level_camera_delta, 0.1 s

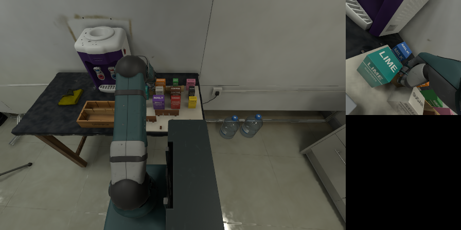R -142 705 780, 11 99 2, -16 0 99, 0, tips 15 40 124, 24 54 125, 6 54 126. Base. Head -90 52. Camera 1533, 0 79 61, 100 0 0

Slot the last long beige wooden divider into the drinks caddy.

R500471500t502515495i498493497m500492496 B500500500 E501500
